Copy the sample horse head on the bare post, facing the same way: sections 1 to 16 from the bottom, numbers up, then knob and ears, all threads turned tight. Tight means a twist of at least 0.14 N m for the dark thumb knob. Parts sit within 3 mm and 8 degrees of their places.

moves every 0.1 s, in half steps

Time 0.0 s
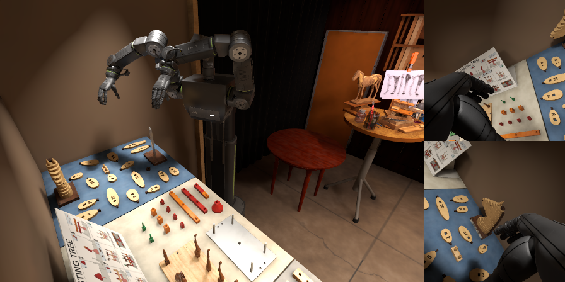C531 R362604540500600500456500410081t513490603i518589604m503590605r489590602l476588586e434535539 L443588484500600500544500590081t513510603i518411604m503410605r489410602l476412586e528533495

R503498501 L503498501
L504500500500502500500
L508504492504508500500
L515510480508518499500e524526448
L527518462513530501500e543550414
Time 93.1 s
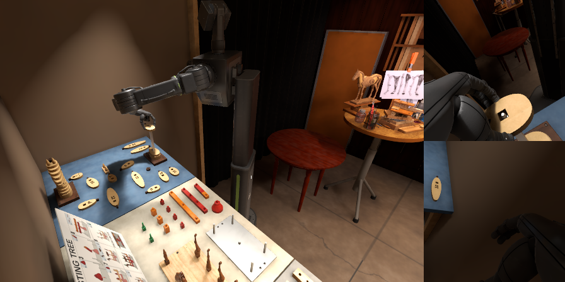C531 R442625639500600500400500508065t512500604i520578605m506578606r492534556l482533550e535576668 L406646541518597483423503436043t513490605i520434605m505435605r492464547l481465543e412582473

L502520499e498502510
hold
Lm499510497
hold
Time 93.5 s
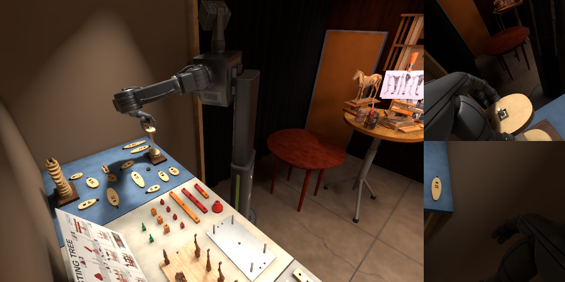C531 R442625639500600500400500508065t512500604i520578605m506578606r492534556l482533550e535576668 L406648541518597483423503436043t513490605i521434605m506435605r492464547l481465543e411583474

hold
L501530497e497504514
L501564497e498516525
L501598497e499534538
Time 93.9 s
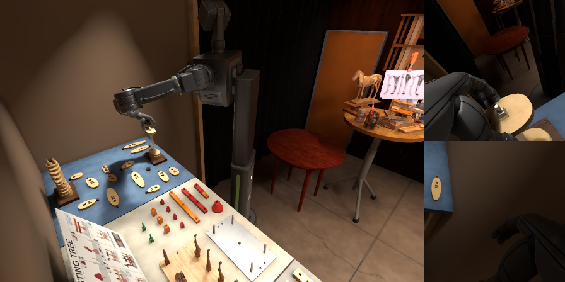C531 R442625639500600500400500508065t512500604i520578605m506578606r492534556l482533550e535576668 L406652541518597483423503436043t513490605i521434605m505435605r492464547l481465543e411583476

L502614499t503474495i498513498m500511497
L502620499t503472493i498514497m500513496
L504622498t503469492i498516497m500514496
L503610497
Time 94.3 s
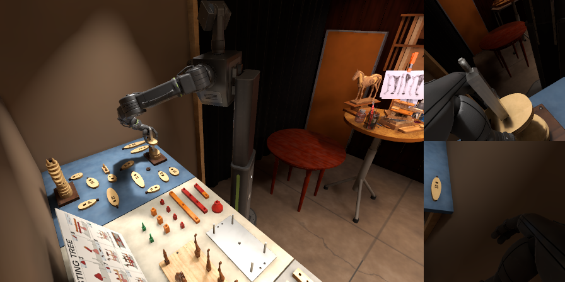C531 R442625639500600500400500508065t512500604i520578605m506578606r492534556l482533550e535576668 L406671541519597483423503436043t514490605i520434605m505435605r492464547l481465543e412593483

L504594498t501476495i499512498m499511497
L502562499t500492499i500504499m500504499
Lt500501500i500499500m500499500
Lt500501500i500498500
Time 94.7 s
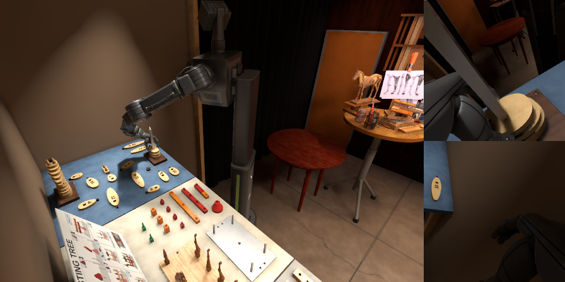C531 R442625639500600500400500508065t512500604i520578605m506578606r492534556l482533550e535576668 L406684541519597483423503436045t514492604i520434605m505435605r492464547l481465543e415601488

Lt500501500i500498500m500498500
Lt500501500i500498500m500497500
Lt500504500i500495500m500494500r500501501l500500501
Lt500506500i500493500m500492500r500500503l500500502
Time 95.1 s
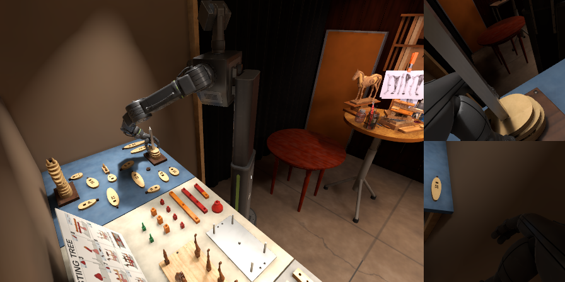C531 R442625639500600500400500508065t512500604i520578605m506578606r492534556l482533550e535576668 L406684541518597483423503436053t514495605i520429605m505430605r492464548l481465543e415601488

Lt499504500r500501504l500501503
Lt499501500l501502505
Lr500503504l501501503
Lr500501504l500500502
